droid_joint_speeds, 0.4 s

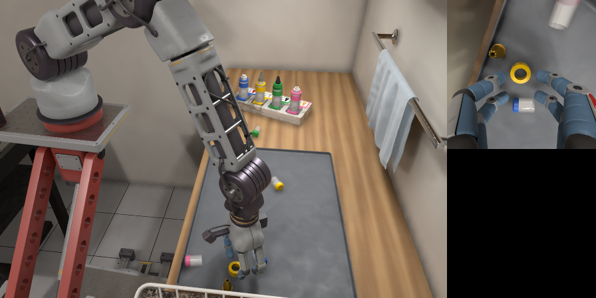R joints 116 58 94 0 28 -150, -81 -531 32, 0 0 -100, 84 55 0, 42, tips 18 -29 146, 18 29 147, -18 29 146, -18 -29 146. Torso joints 562. Base. Camera -582 -596 739, 78 17 -60, 20 -98 -1

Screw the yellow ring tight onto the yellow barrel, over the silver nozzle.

[-0.01, 0.05, -0.01, -0.04, -0.05, 0.01, 0.67, 0.000, 0.003, 0.000, 0.000, 0.000, 0.000, 0.000, 0.000, 0.000, 0.000, 0.000, 0.000, 0.000, 0.000, 0.000, 0.000]
